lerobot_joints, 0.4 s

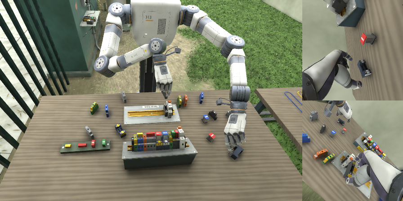R joints 57 15 -55 111 31 -102 53, 523 9 108, 0 0 -100, 97 23 0, 33, tips 16 14 125, 15 81 125, 6 43 69, -10 40 61, -21 39 55. L joints 80 32 -89 51 75 -26 -44, 830 286 59, 58 39 -72, -56 83 -1, 54, tips 15 1 124, 15 -93 125, 6 -44 74, -10 -40 66, -22 -39 60. Torso joints 665. Base. Camera 1140 -158 693, -68 11 -72, 11 99 5
{"right_j1.pos": 56.6, "right_j2.pos": 15.0, "right_j3.pos": -55.2, "right_j4.pos": 111.2, "right_j5.pos": 30.6, "right_j6.pos": -102.2, "right_j7.pos": 52.5, "right_grip.pos": 35, "right_thumb_x.pos": 15.5, "right_thumb_y.pos": 14.1, "right_thumb_z.pos": 124.5, "right_index_x.pos": 14.8, "right_index_y.pos": 81.2, "right_index_z.pos": 125.3, "right_middle_x.pos": 6.3, "right_middle_y.pos": 43.3, "right_middle_z.pos": 68.5, "right_ring_x.pos": -9.8, "right_ring_y.pos": 40.0, "right_ring_z.pos": 61.0, "right_little_x.pos": -20.9, "right_little_y.pos": 39.2, "right_little_z.pos": 54.9, "left_j1.pos": 79.6, "left_j2.pos": 32.2, "left_j3.pos": -89.3, "left_j4.pos": 51.2, "left_j5.pos": 74.9, "left_j6.pos": -26.2, "left_j7.pos": -44.3, "left_grip.pos": 56, "left_thumb_x.pos": 15.4, "left_thumb_y.pos": 0.7, "left_thumb_z.pos": 124.0, "left_index_x.pos": 15.5, "left_index_y.pos": -93.4, "left_index_z.pos": 124.9, "left_middle_x.pos": 6.0, "left_middle_y.pos": -43.6, "left_middle_z.pos": 74.3, "left_ring_x.pos": -9.6, "left_ring_y.pos": -40.4, "left_ring_z.pos": 66.4, "left_little_x.pos": -21.6, "left_little_y.pos": -38.9, "left_little_z.pos": 59.7, "t1.pos": 665.0, "forward.pos": 0.0, "left.pos": 0.0, "turn_left.pos": 0.0}

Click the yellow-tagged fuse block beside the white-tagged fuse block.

{"right_j1.pos": 63.8, "right_j2.pos": 13.3, "right_j3.pos": -56.9, "right_j4.pos": 98.4, "right_j5.pos": 30.0, "right_j6.pos": -101.2, "right_j7.pos": 58.6, "right_grip.pos": 19, "right_thumb_x.pos": 17.0, "right_thumb_y.pos": 35.5, "right_thumb_z.pos": 121.2, "right_index_x.pos": 17.0, "right_index_y.pos": 60.4, "right_index_z.pos": 122.3, "right_middle_x.pos": 6.3, "right_middle_y.pos": 43.8, "right_middle_z.pos": 64.1, "right_ring_x.pos": -9.7, "right_ring_y.pos": 41.0, "right_ring_z.pos": 57.4, "right_little_x.pos": -21.0, "right_little_y.pos": 40.2, "right_little_z.pos": 52.6, "left_j1.pos": 79.6, "left_j2.pos": 32.1, "left_j3.pos": -89.2, "left_j4.pos": 51.1, "left_j5.pos": 75.1, "left_j6.pos": -26.2, "left_j7.pos": -44.4, "left_grip.pos": 56, "left_thumb_x.pos": 15.3, "left_thumb_y.pos": 0.8, "left_thumb_z.pos": 123.9, "left_index_x.pos": 15.5, "left_index_y.pos": -93.5, "left_index_z.pos": 124.9, "left_middle_x.pos": 6.0, "left_middle_y.pos": -43.7, "left_middle_z.pos": 74.4, "left_ring_x.pos": -9.6, "left_ring_y.pos": -40.5, "left_ring_z.pos": 66.5, "left_little_x.pos": -21.5, "left_little_y.pos": -38.8, "left_little_z.pos": 59.7, "t1.pos": 664.8, "forward.pos": 0.0, "left.pos": -0.2, "turn_left.pos": 0.0}
